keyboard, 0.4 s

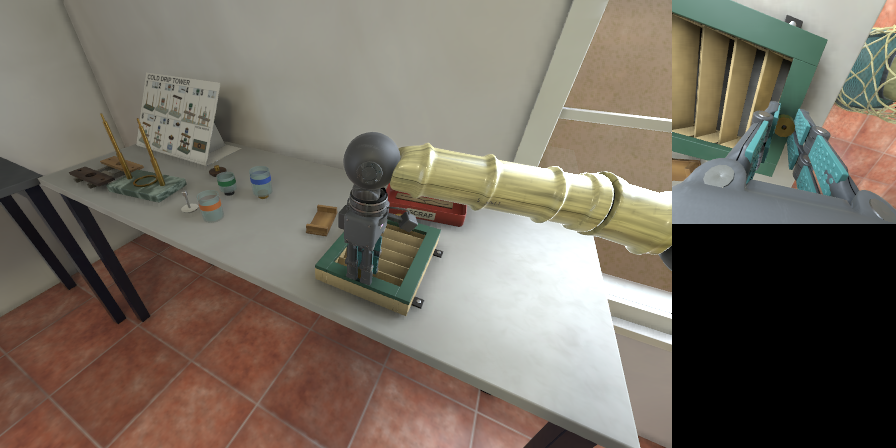R 53 427 435, -1 100 1, -45 1 -89, 21. Base. Camera 498, 0 59 81, 100 0 0

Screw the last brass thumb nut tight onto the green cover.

> f4 e9 x8
